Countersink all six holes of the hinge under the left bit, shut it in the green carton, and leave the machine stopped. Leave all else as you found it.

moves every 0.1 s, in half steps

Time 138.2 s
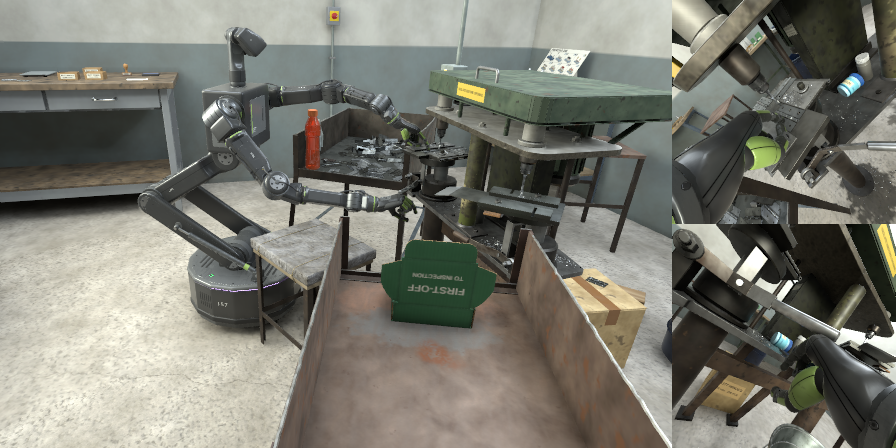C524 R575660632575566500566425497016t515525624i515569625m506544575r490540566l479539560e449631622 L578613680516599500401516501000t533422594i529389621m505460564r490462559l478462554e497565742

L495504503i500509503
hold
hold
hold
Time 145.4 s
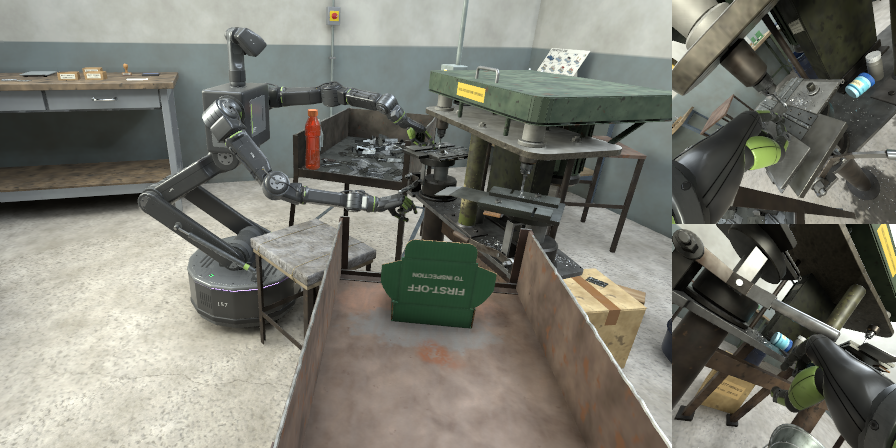C524 R575660632575566500566425497016t515525624i515569625m506544575r490540566l479539560e449631622 L584613683515599500401515501000t533422594i529389621m505460564r490462559l478462554e497567739

Li501506502
hold
hold
hold
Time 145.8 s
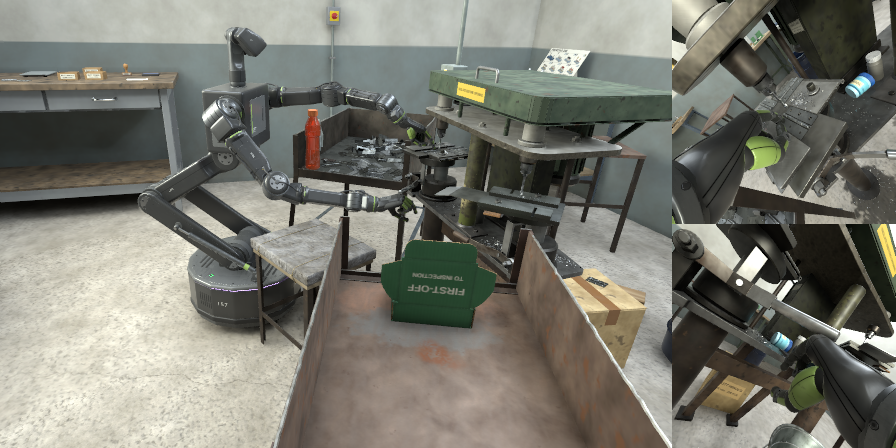C524 R575660632575566500566425497016t515525624i515569625m506544575r490540566l479539560e449631622 L584613683515599500401515501000t533422594i529389621m505460564r490462559l478462554e497567739

Li500506502
hold
Li500507503
hold
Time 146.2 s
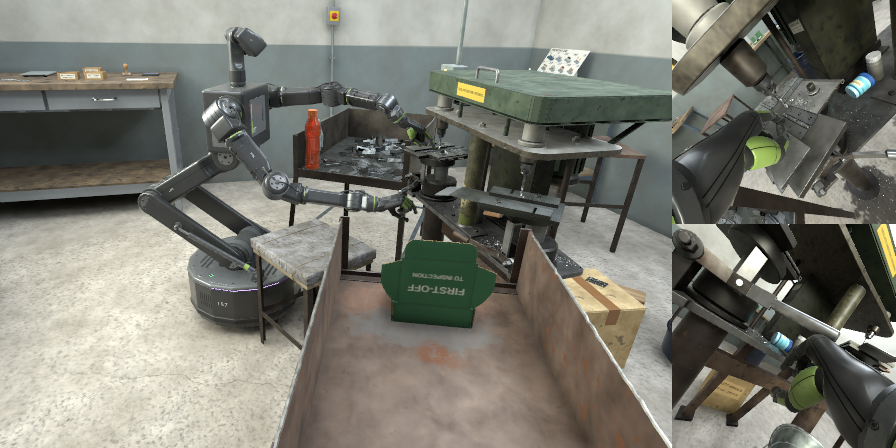C524 R575660632575566500566425497016t515525624i515569625m506544575r490540566l479539560e449631622 L584613683515599500401515501000t533422594i529390621m505460564r490462559l478462554e497567739

hold
hold
hold
hold
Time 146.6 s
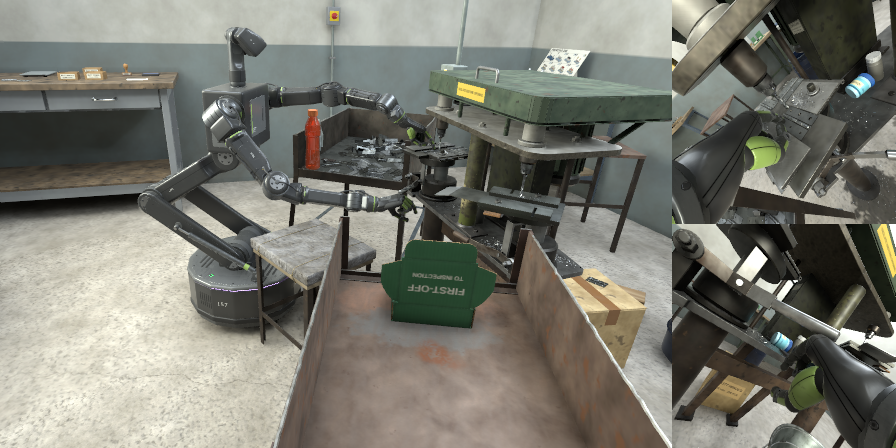C524 R575660632575566500566425497016t515525624i515569625m506544575r490540566l479539560e449631622 L584612683515599500401515501000t533422594i529390621m505460564r490462559l478462554e497567739

hold
Li500507502
hold
hold
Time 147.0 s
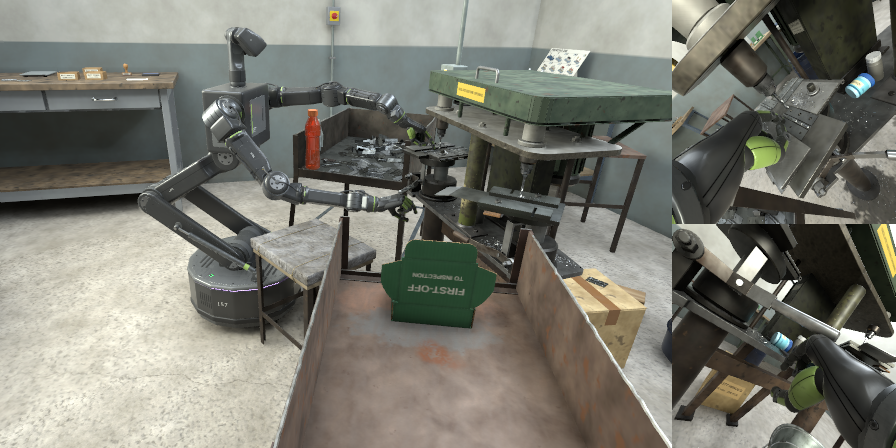C524 R575660632575566500566425497016t515525624i515569625m506544575r490540566l479539560e449631622 L584612683515599500401515501000t533422594i529390621m505460564r490462559l478462554e497567739

hold
hold
hold
hold
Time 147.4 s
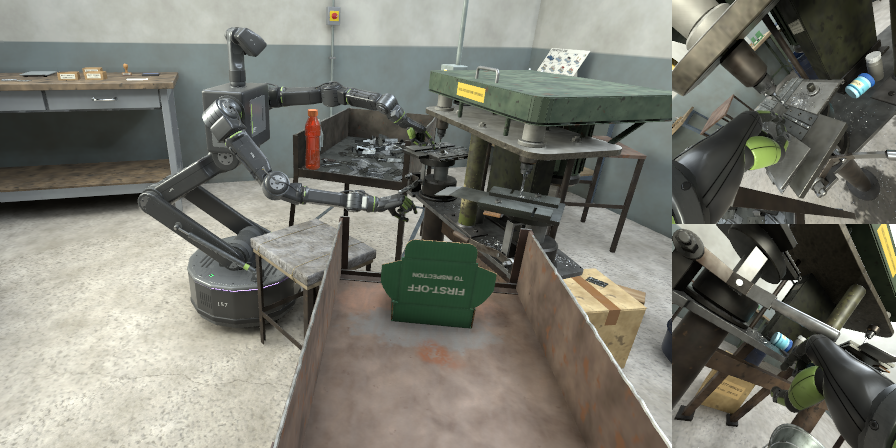C524 R575660632575566500566425497016t515525624i515569625m506544575r490540566l479539560e449631622 L584612683515599499401515501000t533422594i529390621m505460564r490462559l478462554e497567739

hold
hold
hold
R503484505 L491502503
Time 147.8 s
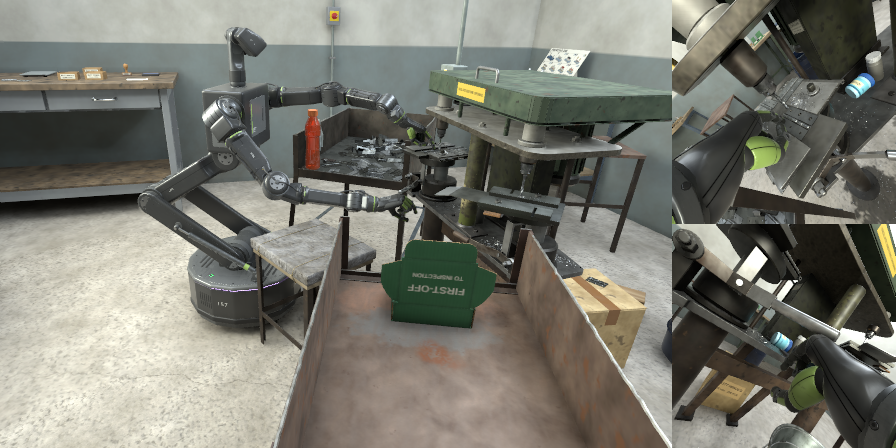C524 R575660632575566500566425497016t515525624i515569625m506544575r490540566l479539560e449631622 L584612683515599499401515501000t533422594i529390621m505460564r490462559l478462554e497567739

R503478505 L491500503
R503474505 L491498503
R503474505 L491498503
R503474505 L491498503i500506502
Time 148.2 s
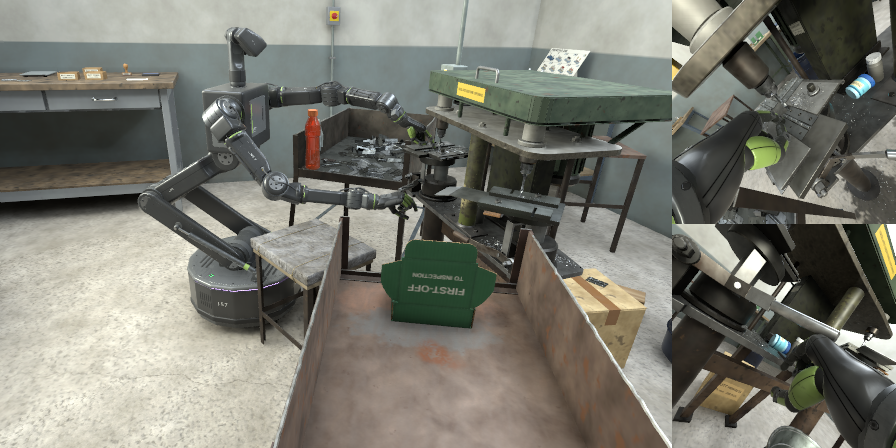C524 R575657632575566500566425498016t515525624i515569625m506544575r490540566l479539560e448631621 L584611683515599500401515501000t533422594i529390621m505460564r490462559l478462554e497567739

R503472505 L491498503
R503472505 L491498503
R503472505 L491498503
R503472505 L491498503
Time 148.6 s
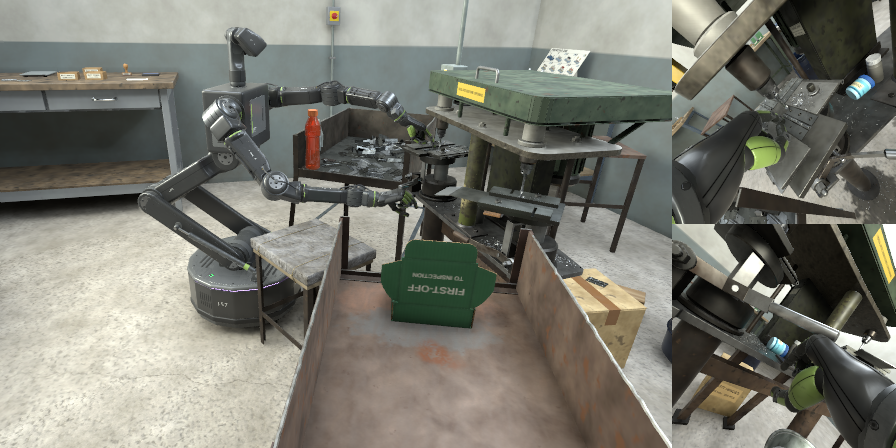C524 R575655632575566499566425498016t515525624i515569625m506544575r490540566l479539560e448630619 L584610683515599500401515502000t533422594i529390621m505460564r490462559l478462554e497566738

R503470505
R503472505 L493500503
R503476505
hold
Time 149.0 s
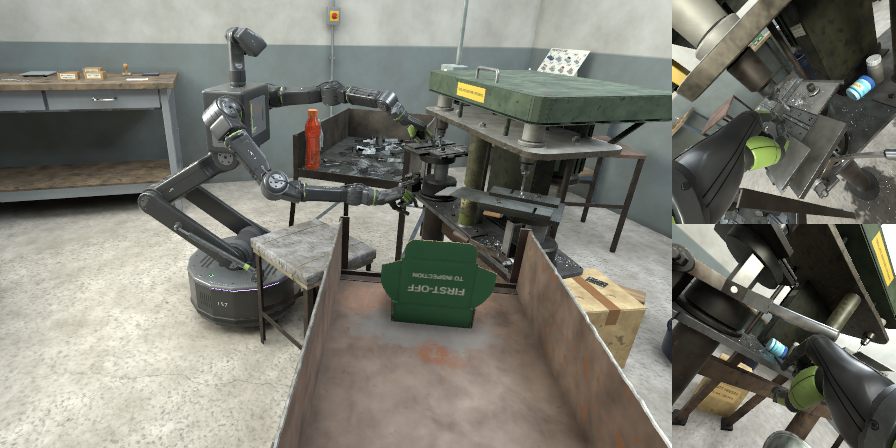C524 R575653632575566499566425498016t515525624i515569625m506544575r490540566l479539560e448629618 L584610683515599499401515501000t533422594i529391621m505460564r490462559l478462554e496566738

R503478505
R503484505 L491504505
R503492505 L491506505
R503504505 L491510503i500505502
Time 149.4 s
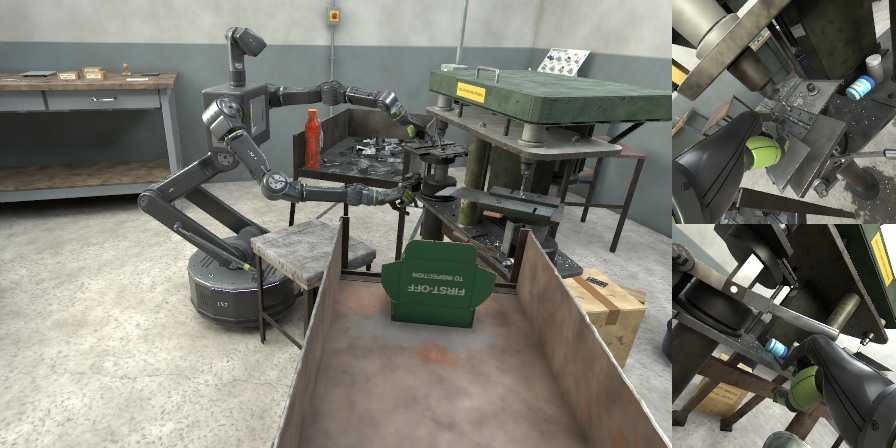C524 R575654632576565498565424498016t515525624i515569625m506544575r490540566l479539560e448630619 L584610683515599499401515502000t533422594i529391621m505460564r490462559l478462554e496566738

R501516504 L493514503
R501520504e511498518 L493516503i500505502
R501520504e514494515 L493514503
R501512504e513490506 L493512505
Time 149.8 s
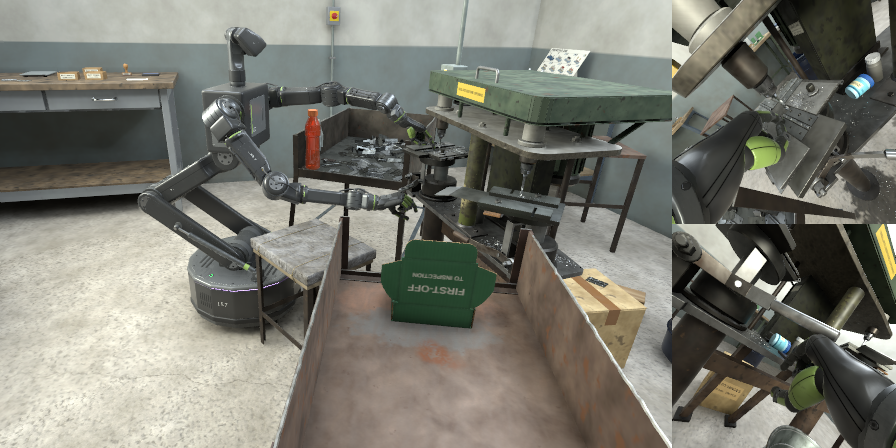C524 R575659632575566500566425498016t515525624i515569625m506544575r490540566l479539560e448631622 L584612682515599499401515502000t533422594i528390622m505460564r490462559l478462554e497567738

R501504504e514488502
Re512490502 Li501505501
hold
hold
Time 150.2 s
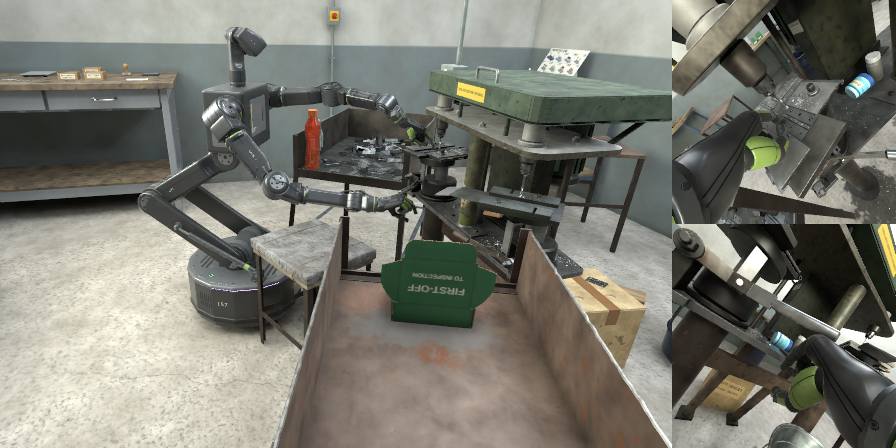C524 R575660632575566500566425497016t515525624i515569625m506544575r490540566l479539560e449631622 L584613683515599499401515502000t533422594i529391621m505460564r490462559l478462554e497567739

hold
Li500505502
hold
hold
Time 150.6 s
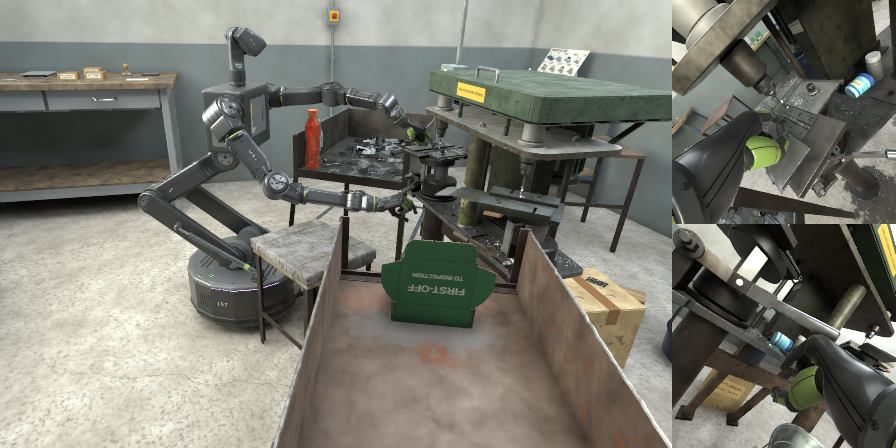C524 R575660632575566500566425497016t515525624i515569625m506544575r490540566l479539560e449631622 L584612683515599499401515502000t533422594i529391621m505460564r490462559l478462554e497567739

Li500504502
hold
hold
hold
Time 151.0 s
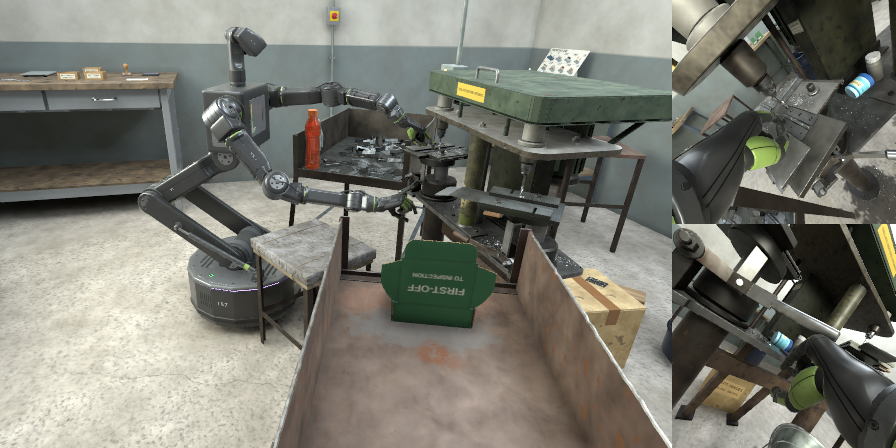C524 R575660632575566500566425497016t515525624i515569625m506544575r490540566l479539560e449631622 L584612683515599499401515502000t533422594i529390622m505460564r490462559l478462554e497567739

L493504503
hold
hold
Li500504501
